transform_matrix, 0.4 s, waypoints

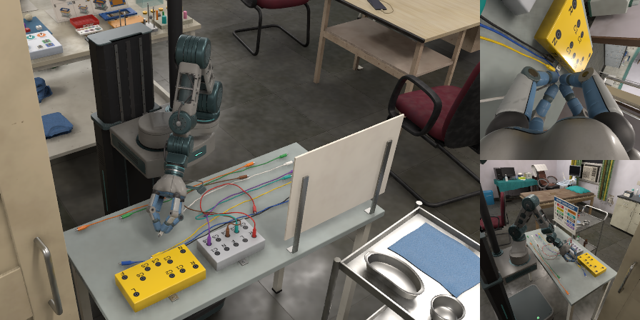R 427 -226 81, 47 -60 -65, -26 -80 55, 8, tips 0 -17 157, 12 0 155, 0 11 155, -18 0 156. Base. Camera 1520 -892 1289, -60 53 -60, 63 77 5
matrix: 0.842 -0.263 0.471 0.427 0.086 -0.796 -0.599 -0.226 0.532 0.545 -0.647 0.081; gripper: 0.008; thumb: 0.000 -0.017 0.157; index: 0.012 0.000 0.155; middle: 0.000 0.011 0.155; ring: -0.018 0.000 0.156
base: 0.000 0.000 0.000

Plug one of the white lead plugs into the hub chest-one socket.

matrix: 0.799 -0.070 0.597 0.492 0.281 -0.834 -0.475 -0.214 0.531 0.548 -0.646 0.121; gripper: 0.000; thumb: 0.000 -0.012 0.155; index: 0.009 0.000 0.154; middle: 0.000 0.008 0.154; ring: -0.012 0.000 0.153
